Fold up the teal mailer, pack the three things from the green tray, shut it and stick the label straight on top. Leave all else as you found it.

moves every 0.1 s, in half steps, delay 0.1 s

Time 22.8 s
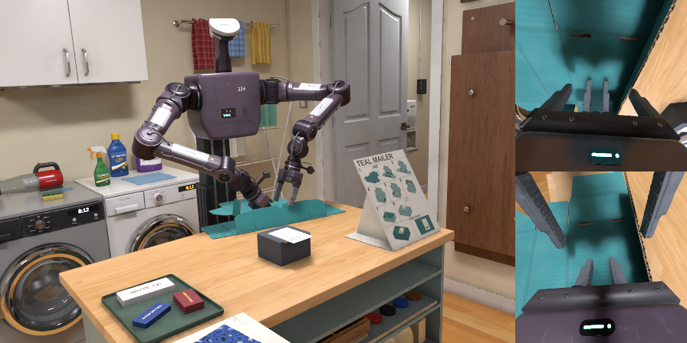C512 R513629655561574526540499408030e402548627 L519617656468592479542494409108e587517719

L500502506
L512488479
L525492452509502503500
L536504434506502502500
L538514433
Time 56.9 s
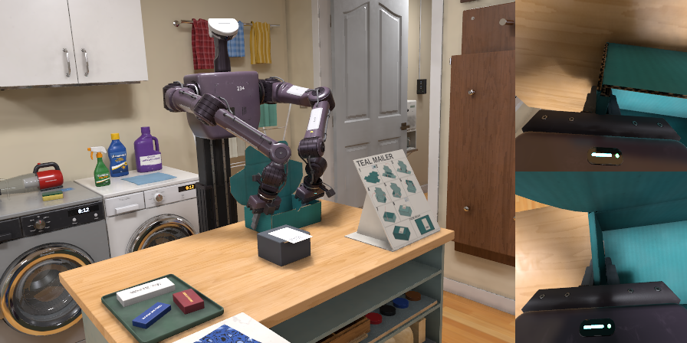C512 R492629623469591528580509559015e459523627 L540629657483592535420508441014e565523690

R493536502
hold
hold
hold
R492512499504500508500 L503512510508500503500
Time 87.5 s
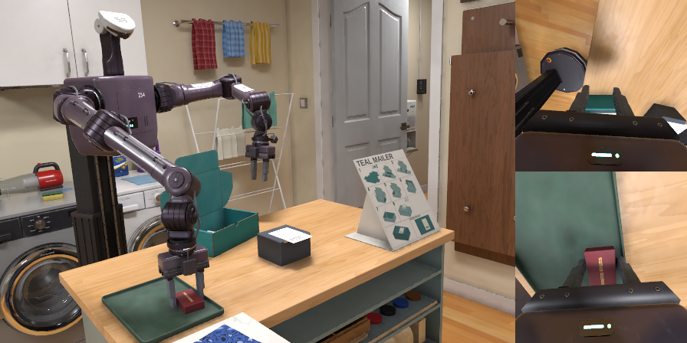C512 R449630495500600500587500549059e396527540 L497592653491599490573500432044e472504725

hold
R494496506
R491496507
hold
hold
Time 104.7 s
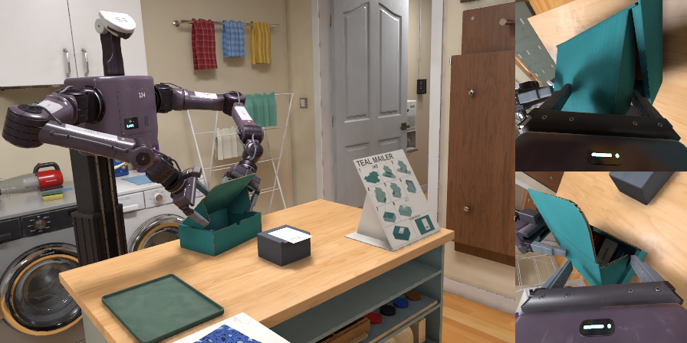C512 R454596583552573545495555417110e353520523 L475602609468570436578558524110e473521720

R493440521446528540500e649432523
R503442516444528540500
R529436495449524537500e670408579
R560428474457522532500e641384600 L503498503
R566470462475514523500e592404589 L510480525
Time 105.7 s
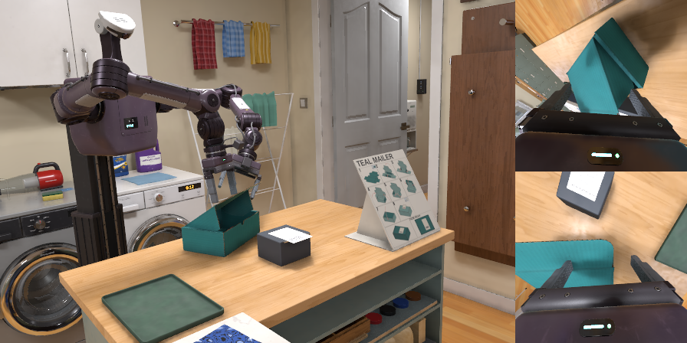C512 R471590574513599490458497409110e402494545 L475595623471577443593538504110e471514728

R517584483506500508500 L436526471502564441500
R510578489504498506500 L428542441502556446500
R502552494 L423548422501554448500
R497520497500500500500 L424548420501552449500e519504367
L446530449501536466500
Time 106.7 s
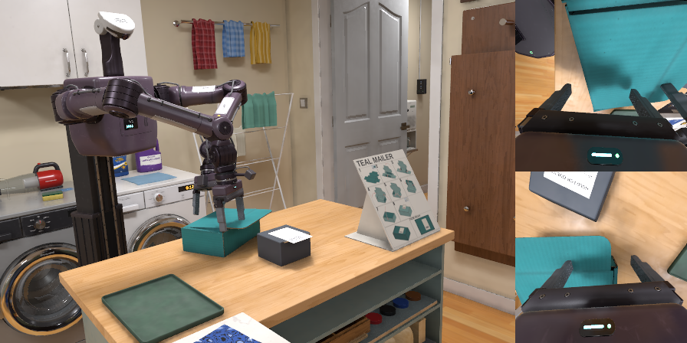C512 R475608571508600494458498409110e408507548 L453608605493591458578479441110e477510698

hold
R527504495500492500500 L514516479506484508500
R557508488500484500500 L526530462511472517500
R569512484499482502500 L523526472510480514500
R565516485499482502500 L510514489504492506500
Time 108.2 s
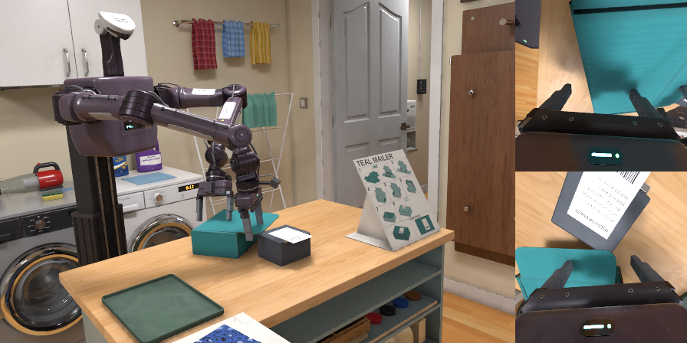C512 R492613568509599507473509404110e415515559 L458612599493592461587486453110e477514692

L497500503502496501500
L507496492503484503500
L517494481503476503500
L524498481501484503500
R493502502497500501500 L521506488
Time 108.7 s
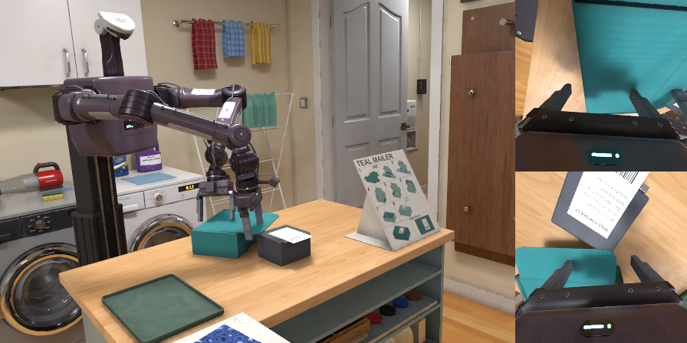C512 R492613568510599506472508404110e415515559 L461612596496592461592488463110e477515690

L513508494501500503500
R487504502 L500512500503502503500
R467504497499504502500 L483512500501506503500
R448504492499510502500 L463512502501510503500
R438504489499510504500 L451510502503512503500e498502487
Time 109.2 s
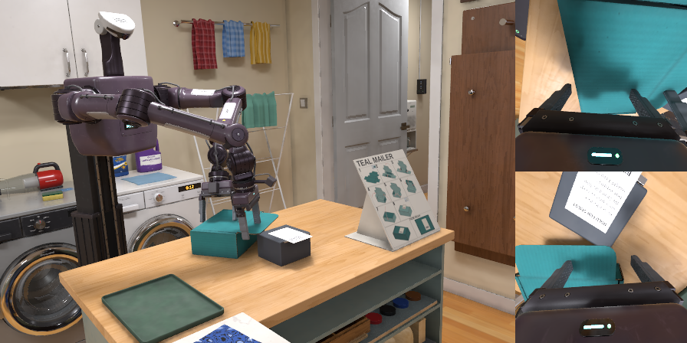C512 R488613568510599505469508405110e414514556 L461612595496592461592488462110e476516688

R436504488497508503500 L446510504504512506500e498498482
R438504491497510501500 L447510507502512505500e497504484
R445504493499508502500 L455510508502512505500e498508489
R466502494 L471510505e498512493
R484502497497500503500 Le498510493
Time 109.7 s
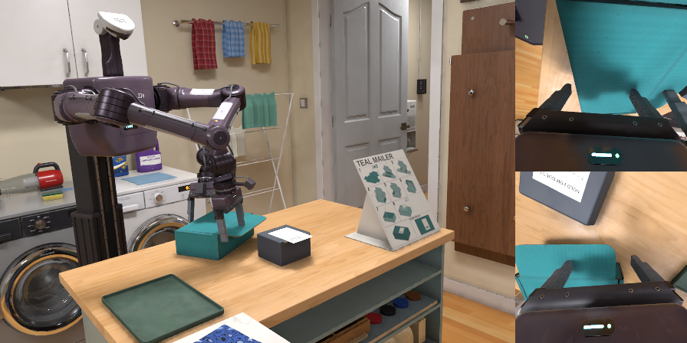C512 R475613566511599505461508408110e403513543 L451612595492592462588488453110e476515686

hold
hold
L496506501503498503500
R501502498497498501500 L499504496502496501500
R534496487486484504500 L499506496503496503500
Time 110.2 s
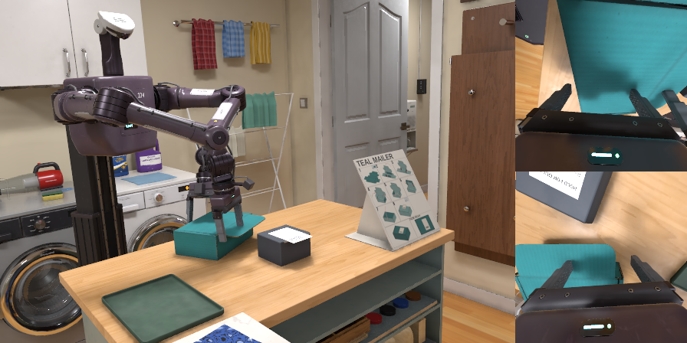C512 R475613566510599504461508408110e403512543 L450612595493592462588488455110e476515686

R567490479475472506500 L499510497
R553510487480480503500e558504571 L499510502502502507500
R517538500e526518535 L499510504504502508500
R490552503497502501500 L497512503503500503500
R482560504501502504500 L497512503502500501500
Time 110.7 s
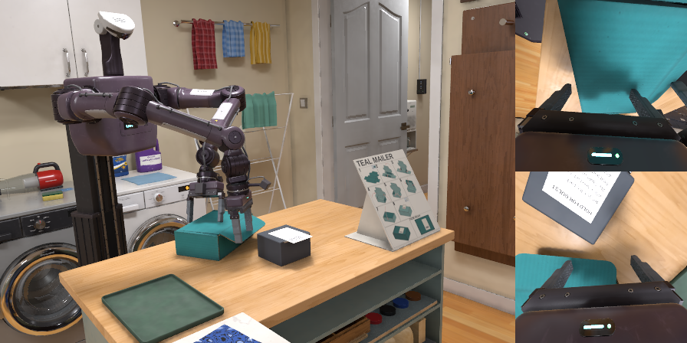C512 R483616564507600495475496403110e413513555 L451612594493592461589489455110e476516685

R483568505503502510500 L497510503502500501500
R484572503502502513500 L496508505501502498500
R480564502500500517500 L494506506498502493500
R475546504499500521500 L488502509496502488500
R470522508495498520500 L488496509493500485500
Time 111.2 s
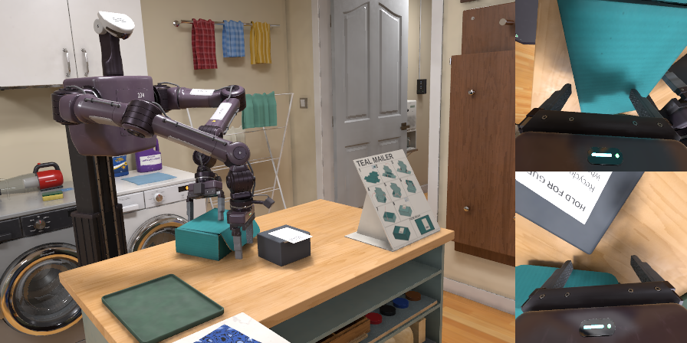C512 R482628564498600503474502404110e416522561 L451612594499591459588480456110e476516686

R482482509496498511500 L495486502488500479500
R478470509499498508500 L495484502487500476500e502492501
R476470508 L495484502489500477500e499492496
R476470507501498504500 L496486501489500477500e498498495
R481470506502498505500 L498488499487500476500e499500496
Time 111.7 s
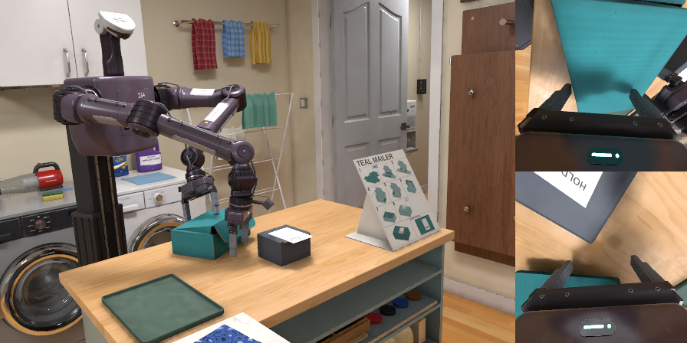C512 R478625566490599502474500403110e418522565 L449609596516585450582461458110e476515686

R481470506502500505500 L497488501488500475500
R480470508502500505500 L497486501488498475500
R482466509 L495486502487498476500
R482468509 L493486502487500476500
R483468507 L495488502487500476500
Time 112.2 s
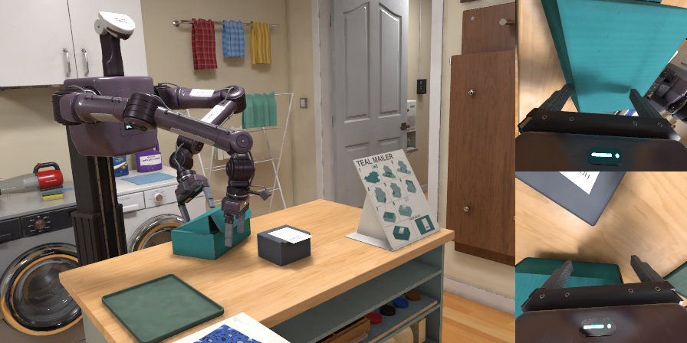C512 R476617567487599504474500404110e417517562 L447607596533574442572440464110e476516684

R483472507 L495490502489500477500
R478480507499498497500e490480481 L496490501491500482500
R473488510498498495500e482482473 L497492501493500489500e495482477
R473494512495500490500 Le499498497
R472498513494500487500 L503500499502500501500
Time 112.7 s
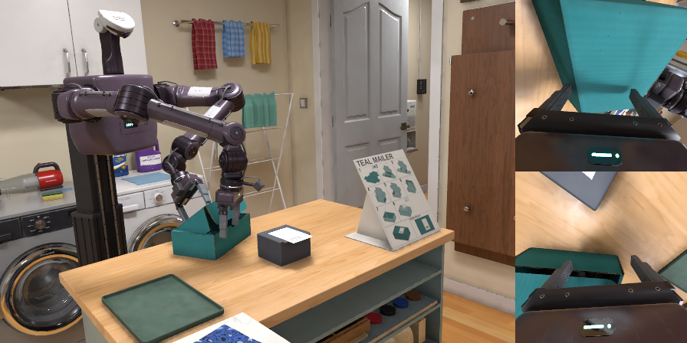C512 R471612569489599502474499403110e413511555 L446605597543564436562428469110e474513677

R481496510495498490500 L508502496506500513500e504506525
R490498505 L510508495511500523500
L512510496515500529500
R499496502 L515514495518498534500
R515484493499498496500 L515518495517498536500e505494517
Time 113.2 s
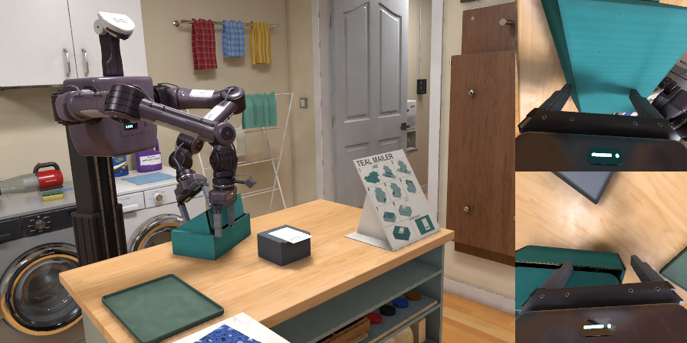C512 R469612570496600499474497403110e409511549 L448607596530577443574444462110e476517685

R531472483497500490500 L510516495516500533500e501494509
R524476487 L504508499512500521500
hold
R499496502
hold
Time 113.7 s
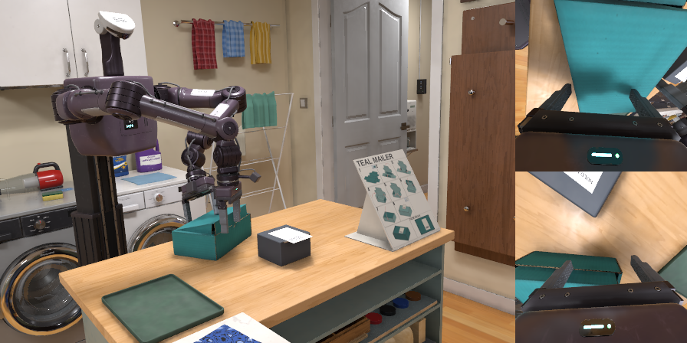C512 R474608568499600497474497403110e409508550 L450610595514586451583463458110e476516687

hold
hold
R496498501
R494498500
R494498500
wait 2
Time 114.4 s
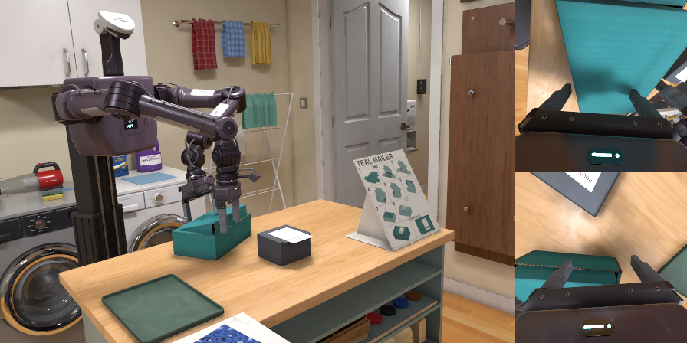C512 R473608568499600497474497404110e409508549 L450610595514586451583463458110e476516687

R494484494 L499506497506500513500
R488468485 L498514495512498525500
R488464479 L498516495515498531500
R486466478 L499514497515500529500
R488464481 L501512498512500525500
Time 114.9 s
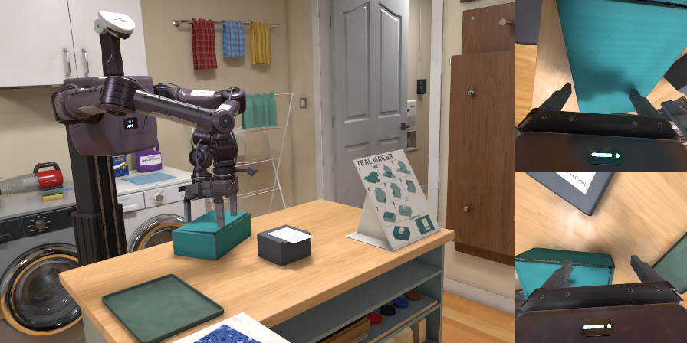C512 R472602564500600497474497404110e406505547 L450612594499591459588482457110e476518686

R487468483 L500508500510500520500
R493480489 L499508502
R497494497 L499512502502500505500
R500500500
hold
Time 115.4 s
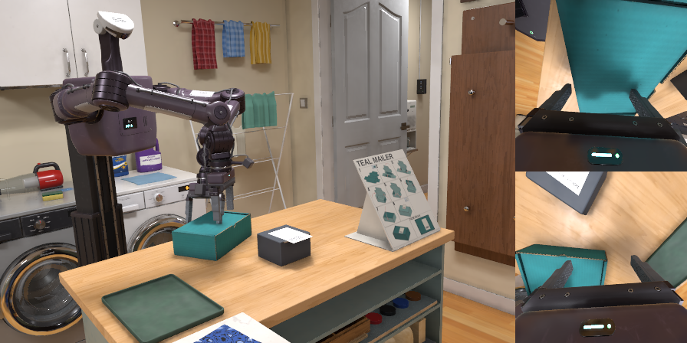C512 R470596561500600497474497403110e403502544 L450612594489592463590493456110e476518685

hold
hold
R498500499
R499500497
hold
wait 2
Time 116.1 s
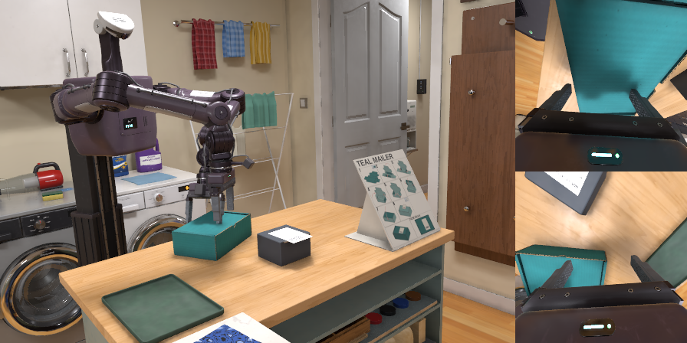C512 R470597561500600497474497404110e403502544 L450612594489592463590493456110e476519685

R510490495509512482500 L487474512499502496500e502478505
R523480489517524464500e433506443 L477440524498504487500
R524474485520528456500e423506441 L484422526500522477500
R524472487520528456500e419516446 L498428531504540470500
R525476490522526457500 L510436533509548469500
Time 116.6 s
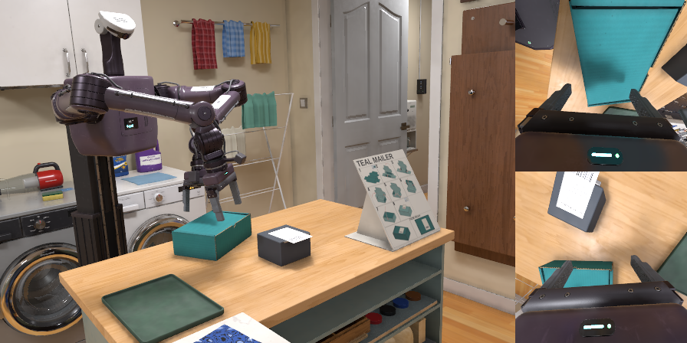C512 R475593558525597507460517410110e391503535 L448600598498593463582481446110e476510688

R527478488525526458500 L516438533509550469500
R530476487527524459500 L518438532511550470500
R529476489529522459500 L516438533515550469500
R527476488531522460500 L514438532515550469500
R523478489530522462500 L511442529514546473500
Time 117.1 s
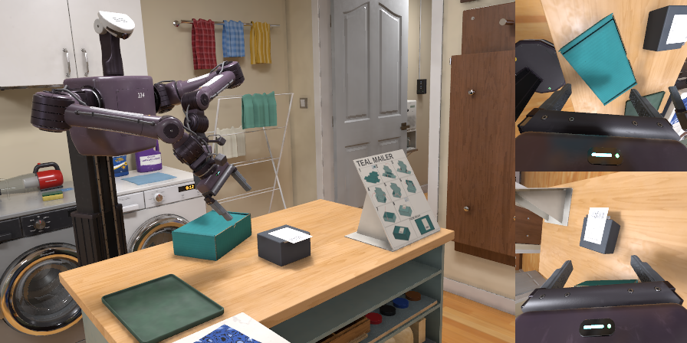C512 R483587554562576518454554430110e370512525 L452583607510595471540470414110e474492689

R513484494519514475500 L508464520508528484500
L503488510502510494500
hold
hold
hold
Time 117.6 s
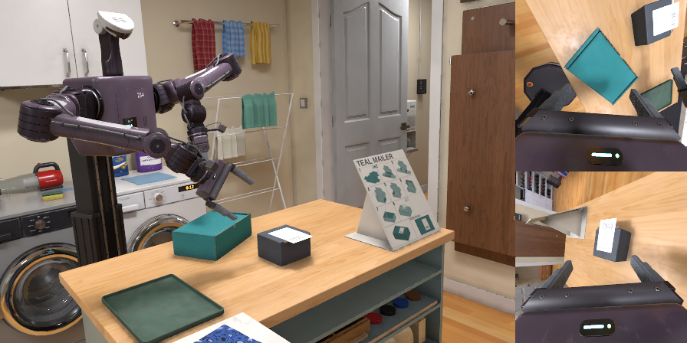C512 R486584553574564521458568441110e363517524 L454577610515595474521471407110e472485691

hold
R496498505 L495498502
R497498508 L494498504
hold
hold
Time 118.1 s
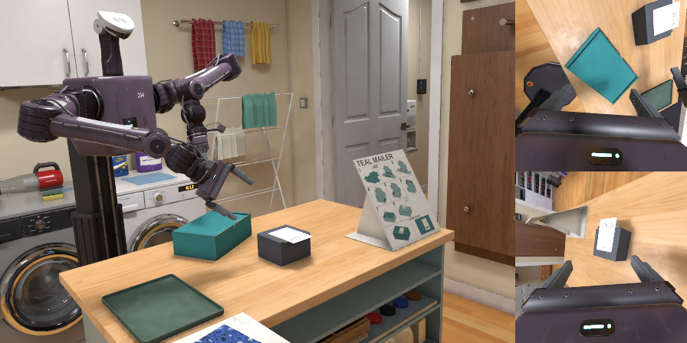C512 R485584553574564521458568441110e363517524 L453577610515595474521471407110e472485691

hold
hold
R497502501 L497504501
R499512502e508508501 L497514501e499512497
R499528504e508526501 L499530504e498528499
R499542504e506542500 L501542504e500542500
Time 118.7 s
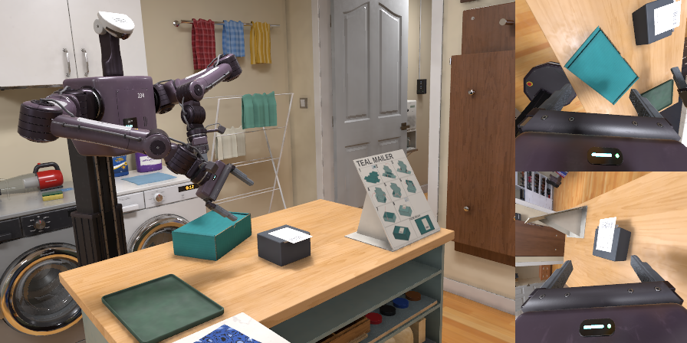C512 R485586553574564521458568441110e363518524 L453579610515595474521471407110e472486690

R499552502e508548503 L499550502e503550497
R499546502e508544503 L499546502e503546497
R499534504e506538502 L499536502e501538498
R499530504e504534499 L499530504e500536500
R499532504e506536500 L497532503e500538500
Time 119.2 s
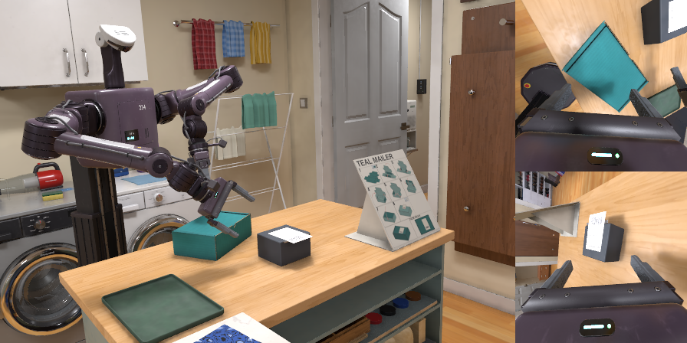C512 R486598553574564521458568441110e363529524 L453591610515595474521471407110e472497690

R499534504e506540500 L499536504e500540500
R499536502e504540501 L499538502e500540500
R497534501e504538501 L499532502e500538500
R499520502e502530501 L499520502e499530502
R499506504 Le497514501
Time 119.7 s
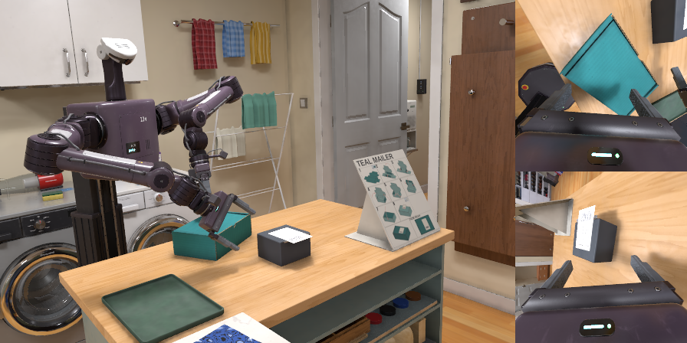C512 R486608553574564521458568441110e363539524 L453601610515595474521471407110e472507690

hold
hold
hold
hold
R519504475516506484460 L497494514508524488460
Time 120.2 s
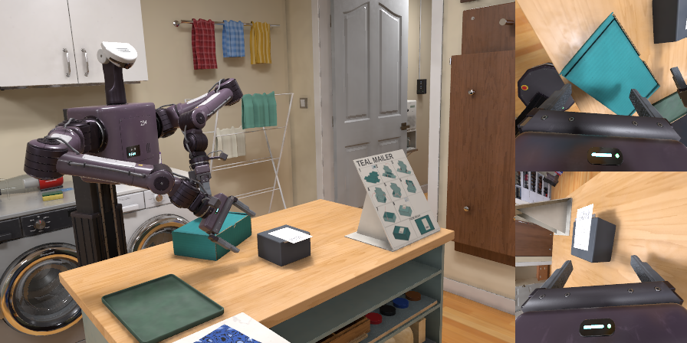C512 R485609553574564521458568441110e363541524 L453601610515595474521471407110e471509691

R539506448532512469460 L493488525519548477460
R545510439540514465460 L493486527522556474460
R550508448540512463500 L493486525522554474500
R560508462540510463500e548568525 L494486528524554474500
R569506478540508463460e562584541 L497486527523552476460
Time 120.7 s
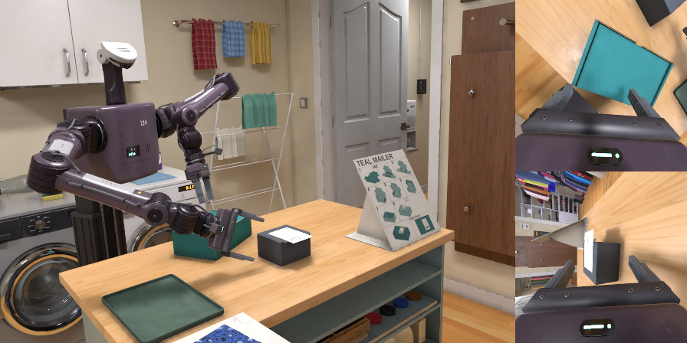C512 R496611542589537528473590466095e364552525 L452599615524595481479486403098e468502687

R576502489540506463460e571606563 L498492518515532486460
R570508493539506467460e577608582 L499496508506510496460
R539508497526504480460
R510504501509502493469
R497496501501502498500
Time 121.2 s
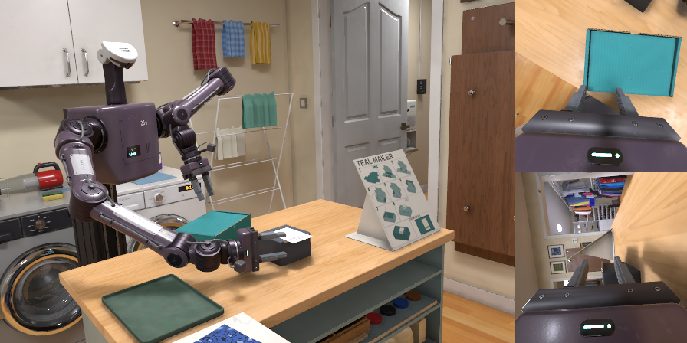C512 R513613538595501530499600499040e380575540 L452597618530594485455500411048e465498684

hold
hold
hold
hold
hold
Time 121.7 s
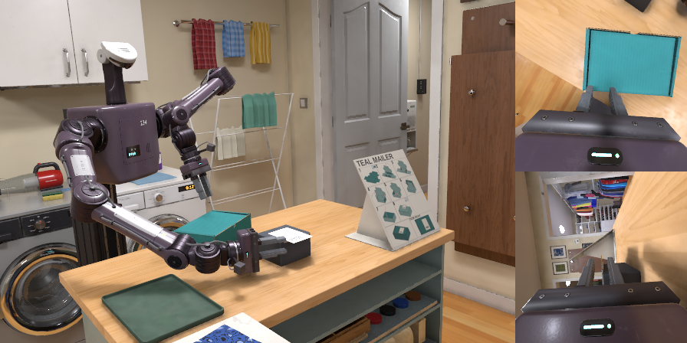C512 R513613537596500529500600500024e380575540 L451597618530594485455500411030e465498684

hold
hold
hold
R499498502 L501500504
hold
R499496502
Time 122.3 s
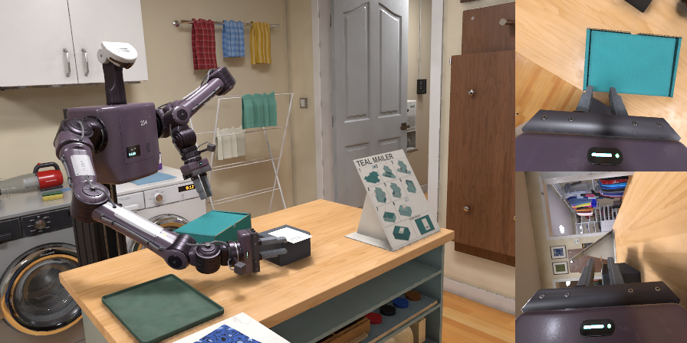C512 R513613537596500529500600500024e380575540 L452597618530594485455500411030e465498684

hold
hold
hold
R516496510
R531496515
R538496518e541514534
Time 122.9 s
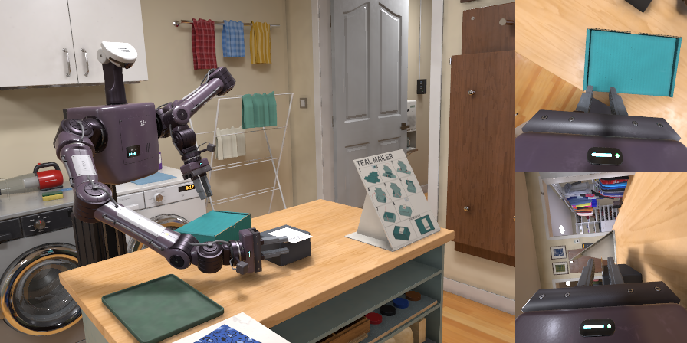C512 R515613538596500529500600500024e382575541 L451597618530594485455500411030e465498684

R535496514
R518498510
R503496503
hold
hold
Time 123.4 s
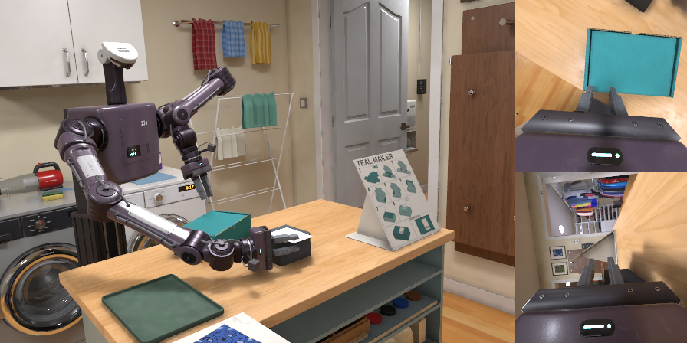C512 R522613540596500529500600500024e388577546 L452597618530594485455500411030e465498684

R499498504500500500476
R499498504
hold
hold
hold
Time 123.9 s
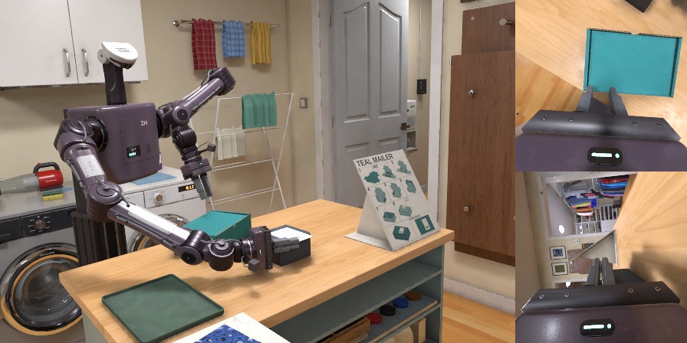C512 R522613540596500529500600500000e388577546 L452597618530594485455500411030e465498684

hold
R497496501
R501492496
R505480491
R507444487
R501418498e477476469
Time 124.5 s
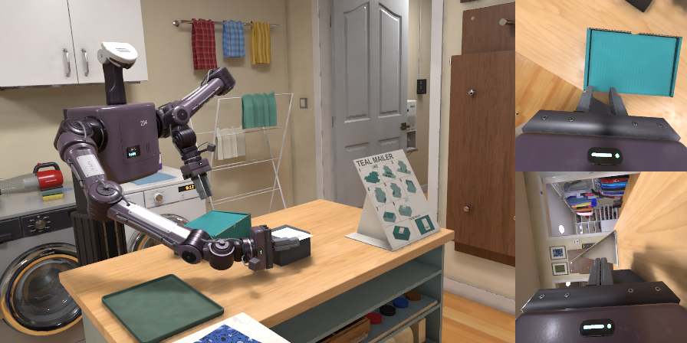C512 R522611539596500529500600500000e389576546 L452597619530594485455500411030e465498684

R464432530494492504500
R424468565488482511500
R404488581484478516500
R400490586484478516500
R399492588484476516500e432458465
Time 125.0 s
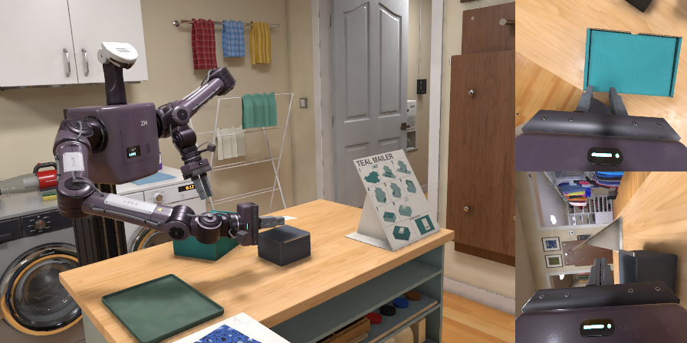C512 R510598549592509538493599492000e371569533 L451597618530594485455500411030e465498684

R401492590484474516500e442454471
R401490590483474513500e444458478
R399492589483474513500e450462485
R399490588483472513500e455464489 L499498504
R403490584483472513500e463466491 L501498504
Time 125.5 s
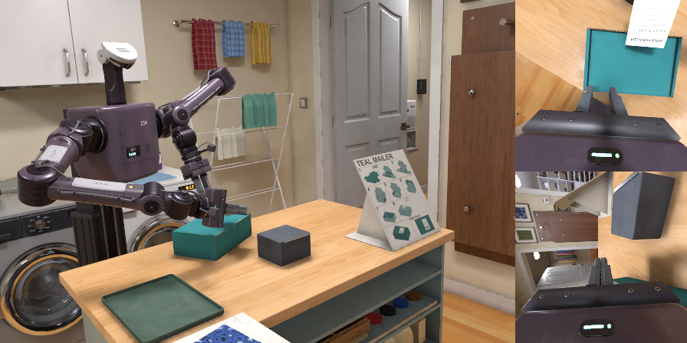C512 R483596572579528554484595474000e353557525 L452597618530594485455500411030e465498684

R433494559488482509500 L501498504
R474498525497492503500
hold
hold
hold
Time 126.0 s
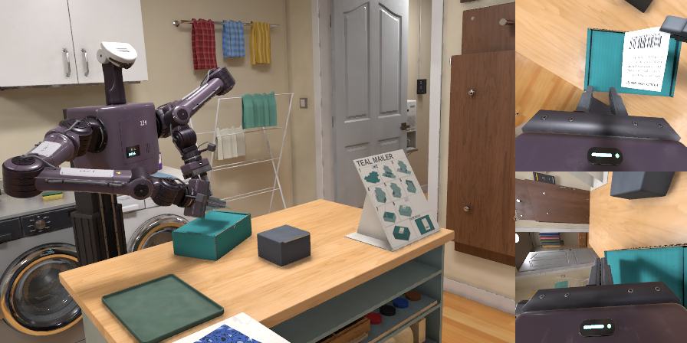C512 R469595584569538561482592464000e347552524 L452597619530594485455500411030e465498684

hold
hold
R501496504 L498498506
L499498504
hold
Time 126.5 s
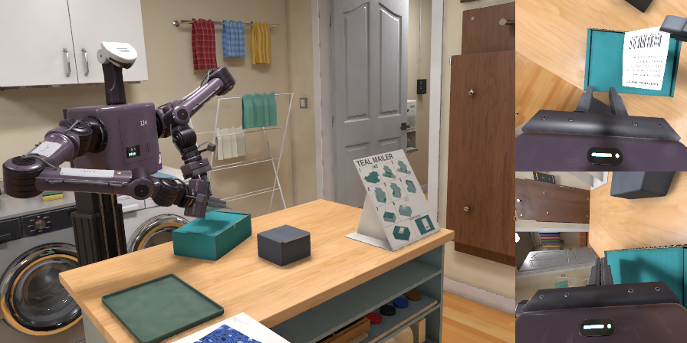C512 R469595584569538561482592464000e347552524 L452597619530594485455500411030e465498685

hold
hold
R497528501 L494508464
R497556501 L490518425e485512423
R498554499499500502500 L490522407e477516414
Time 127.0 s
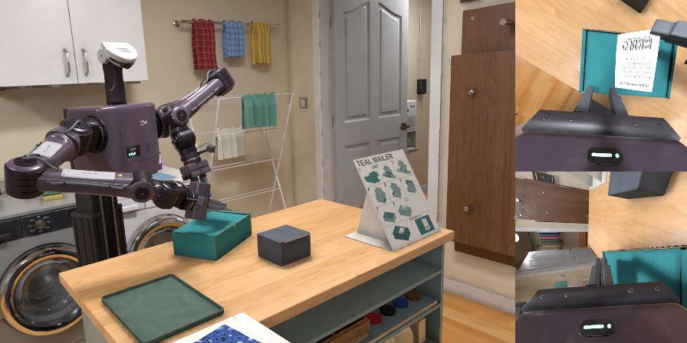C512 R469599585569538561482592464000e348553524 L451598613530594485455500411030e465498681

R498532499 L493520413499500497500
R497514503 L493510449
hold
R499498508
hold
